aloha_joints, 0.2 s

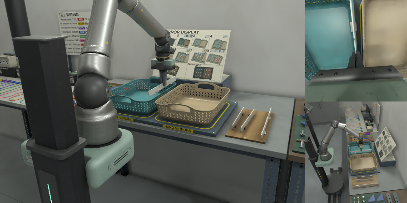R joints -22 31 -29 101 18 52 -15, 557 6 123, 0 0 -100, 1 -100 0, 2. Torso joints 518. Base. Camera -583 -575 479, 82 47 -33, 48 -88 -4
[-0.389, 0.548, -0.498, 1.760, 0.315, 0.915, -0.255, 0.02, 0.518, 0.000, 0.000, 0.000]

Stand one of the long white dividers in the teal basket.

[-0.479, 0.563, -0.486, 1.746, 0.324, 0.914, -0.153, 0.00, 0.517, 0.000, 0.000, 0.000]
